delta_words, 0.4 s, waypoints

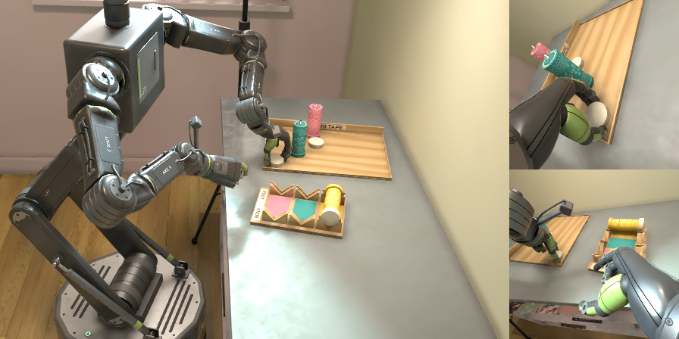R -15 986 1445, 8 70 71, 99 0 -12, 43, tips 15 7 124, 15 86 125, 6 44 74, -10 40 66, -22 39 60. L 125 1058 1630, 1 100 0, -79 0 -62, 43, tips 15 -17 124, 24 -75 125, 6 -77 125, -10 -40 60, -21 -40 54. Base. Camera 1081, 3 56 83, 100 -5 0

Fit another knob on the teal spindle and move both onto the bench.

R close 1t500499500i500500500m500500500r500500500l501500500 L up 51 close 15t501472493i498514497m500516496r500499498l500499498 B500500500
